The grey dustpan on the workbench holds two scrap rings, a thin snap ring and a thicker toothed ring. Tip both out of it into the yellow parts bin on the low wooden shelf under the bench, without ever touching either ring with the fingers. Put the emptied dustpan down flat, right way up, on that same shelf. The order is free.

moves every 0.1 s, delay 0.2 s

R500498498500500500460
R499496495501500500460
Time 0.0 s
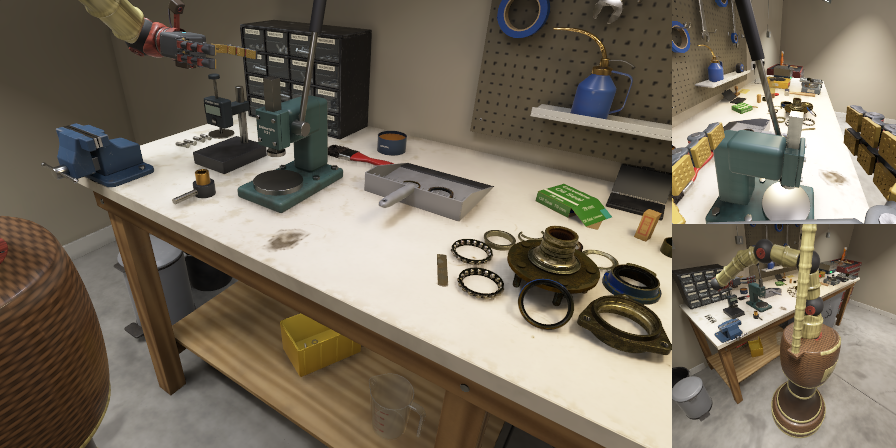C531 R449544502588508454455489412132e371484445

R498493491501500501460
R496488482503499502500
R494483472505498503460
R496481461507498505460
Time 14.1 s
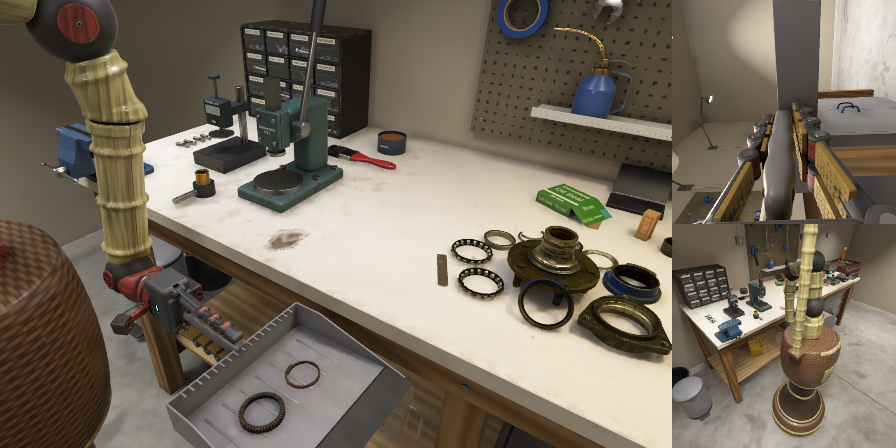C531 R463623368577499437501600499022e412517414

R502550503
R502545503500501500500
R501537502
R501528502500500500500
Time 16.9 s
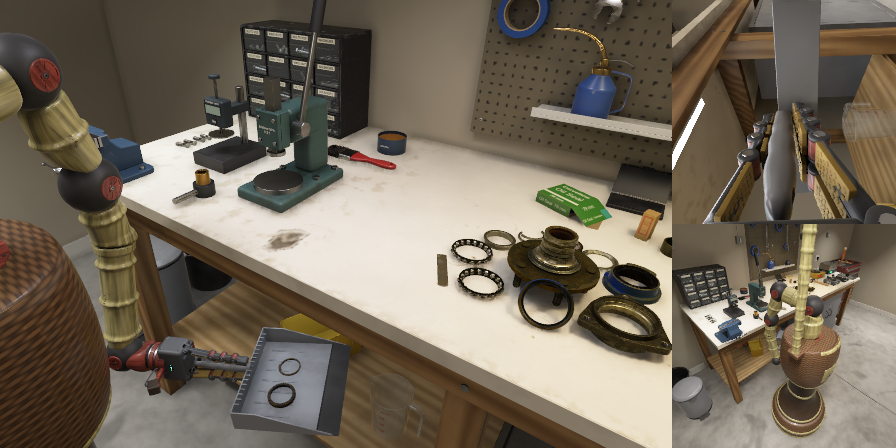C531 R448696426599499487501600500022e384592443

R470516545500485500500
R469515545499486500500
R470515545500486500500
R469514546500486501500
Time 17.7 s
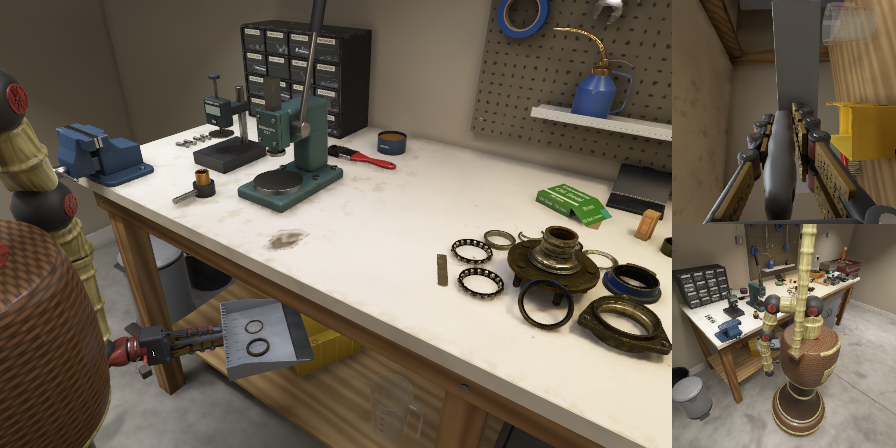C531 R423710465596502528498600499022e357604444

R480506529500491500500
R487503520500494500500
R492501512500496500500
R496499505
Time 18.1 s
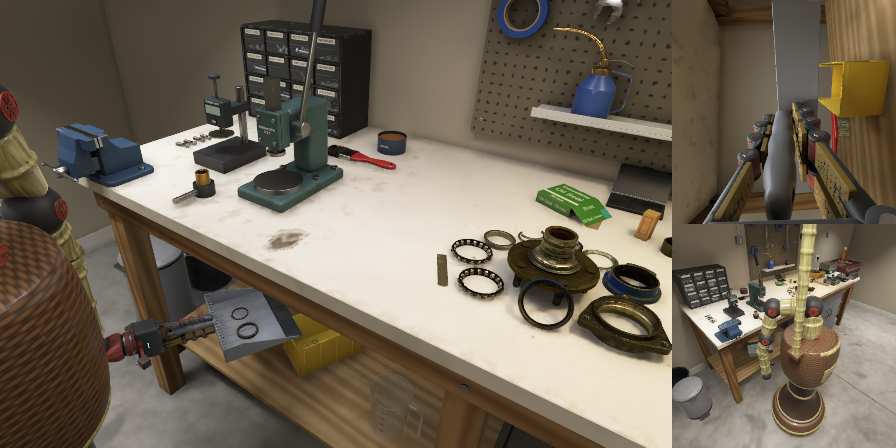C531 R413715480590504543497600498022e351608444

hold
hold
R500497499502500499500
hold
hold
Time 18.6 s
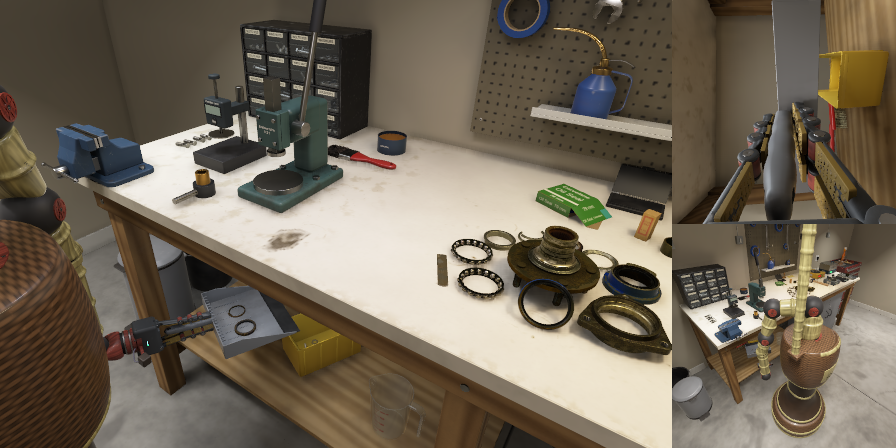C531 R411715482589505545496600497022e350608444

R500498500
hold
R499498501
R497499504501498499500
R494501510501496499500
R490503516501495500500
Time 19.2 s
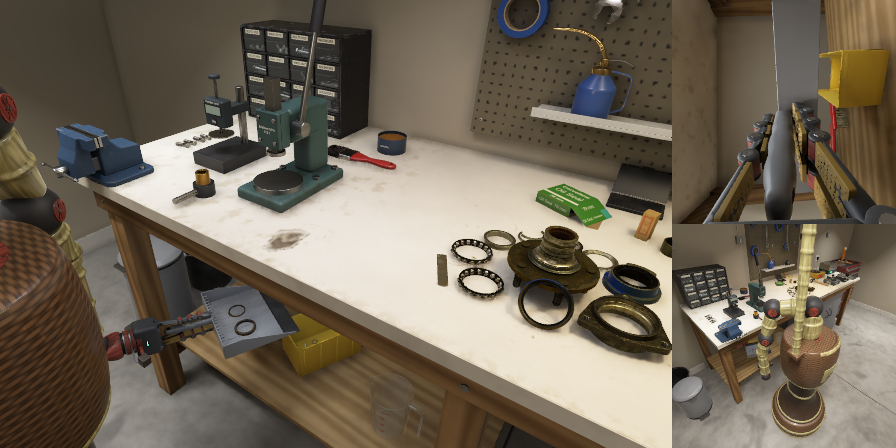C531 R411715482589504545496600498022e350608444

R489504523502494503500
R490505528503492507500
R496505527506493510500e508494502
R504503521507497512500
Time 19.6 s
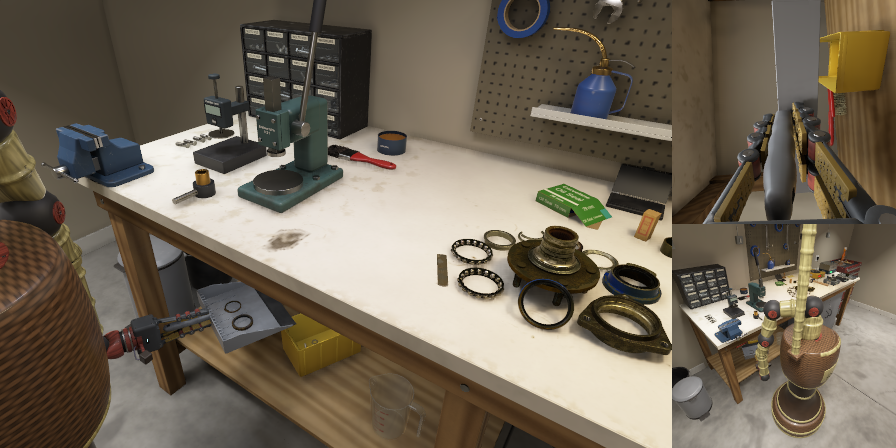C531 R407717489586506551494600499022e349609445

R510501513509499512500
R514498509510500512500
R516496505510502511500
R516493505511503511500
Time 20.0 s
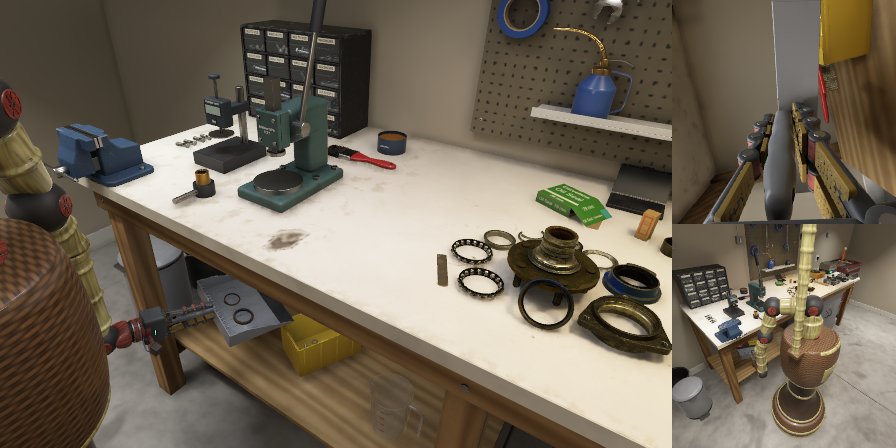C531 R409720499580515558477597508022e354606446

R516493503512503510500
R518492502513502509500
R520491503514503508500
R523491504515503508500e519499494
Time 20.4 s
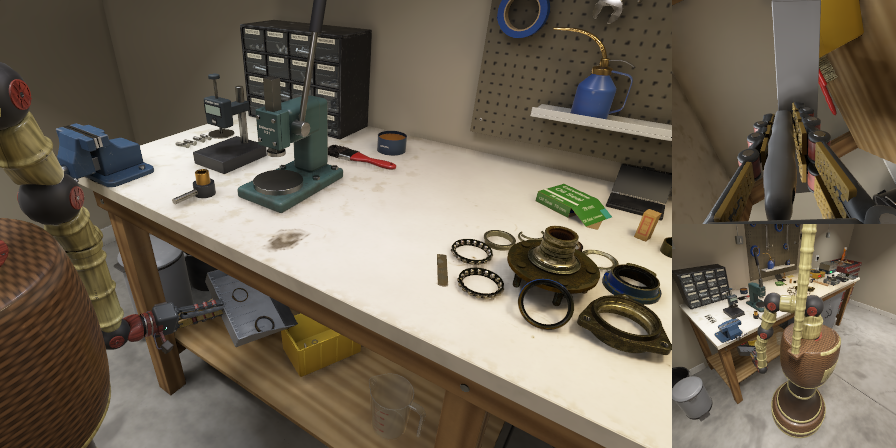C531 R415718501579520559461589523022e360601447

R526492505516503508500e521502493
R530493506516503508500e523506492
R534494508517503508500e524510490
R537495510518502507500
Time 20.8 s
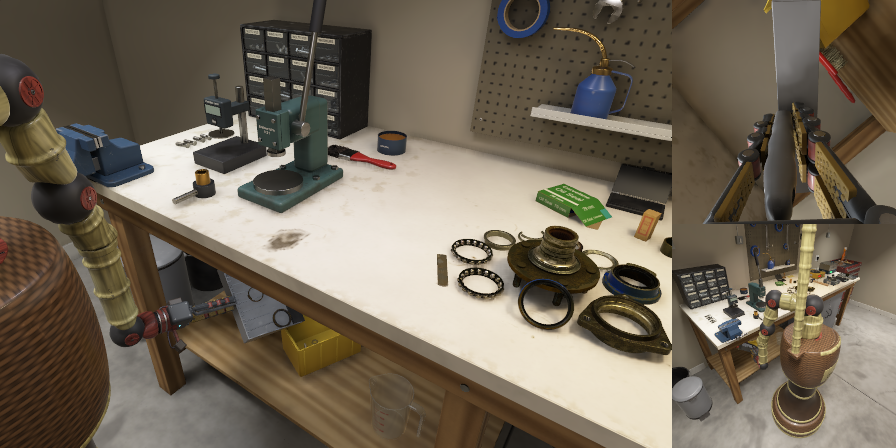C531 R425716502578517560451576542022e369601445

R538497510518502507500
R539498509518502507500
R537499508518502508500
R534500505518501508500
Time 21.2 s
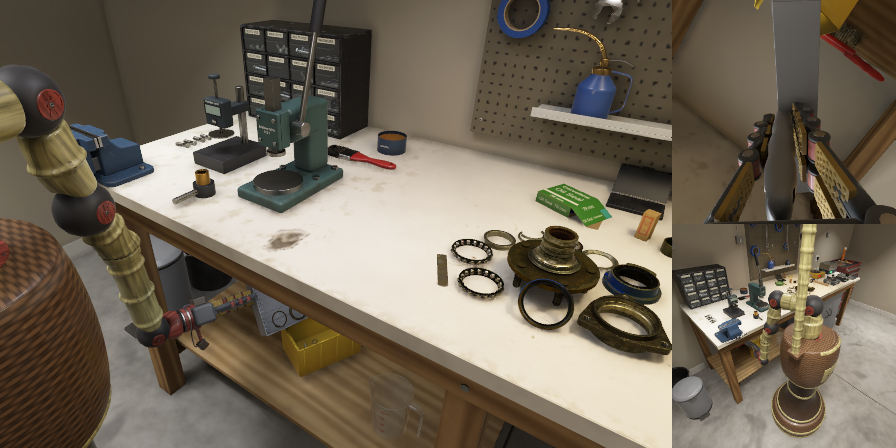C531 R441715506578511562444557560021e379606441

R529501502517501508500
R524501498517501509500
R518501495517501510500
R515501492517501510500
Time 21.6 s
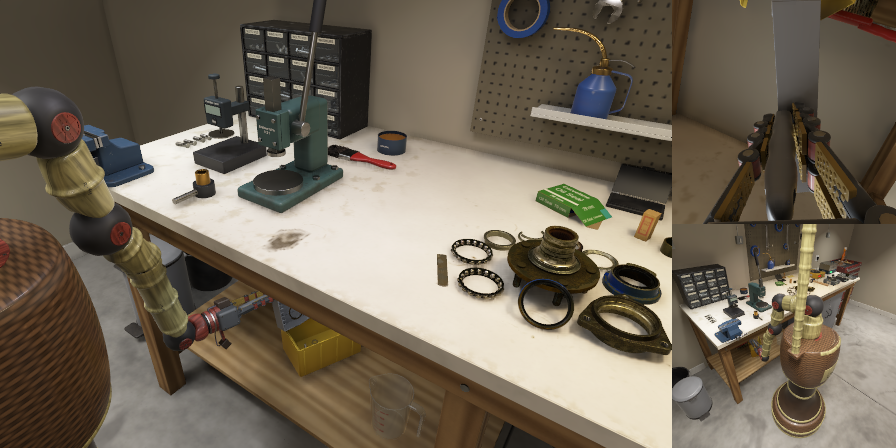C531 R456716509578504562440533573021e387614436

R512501490516501510500
R510502488515500509500
R509501488515500509500
R508501487515500509500
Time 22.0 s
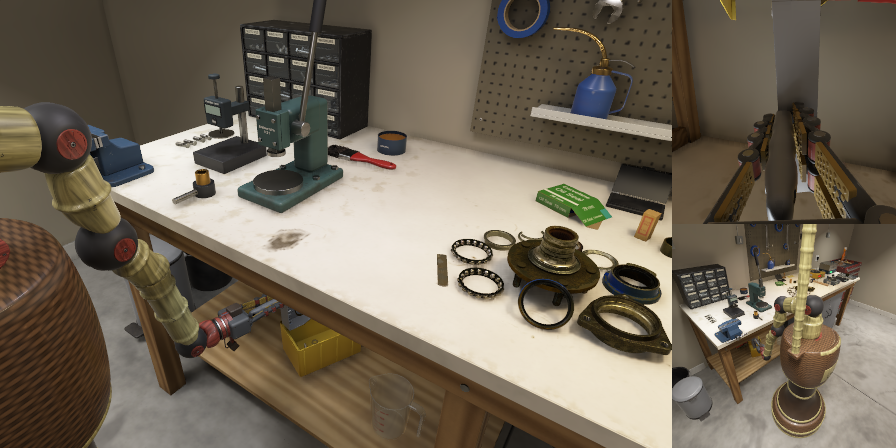C531 R462717506578501562438506578021e390619431

R509500487514501509500
R509500487513501509500
R509501488513500509500
R508501488513500508500
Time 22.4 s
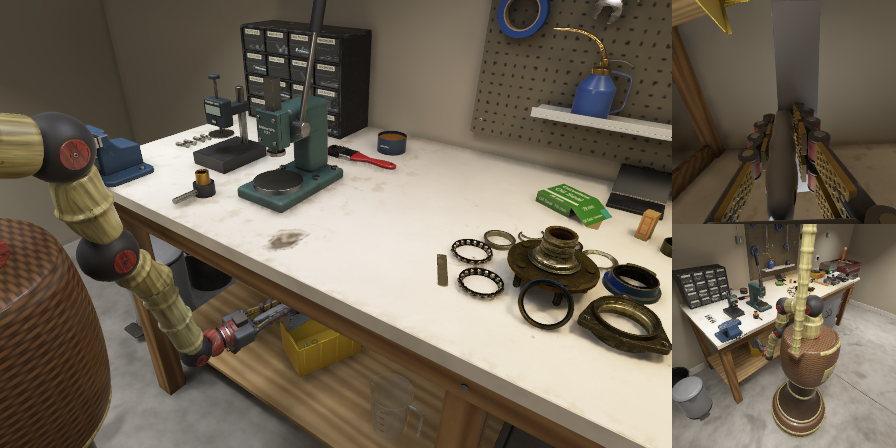C531 R466719501578499563438481577021e391622427

R508502487513501508500
R508502488513500508500
R507502489511500508500
R506502490509500507500
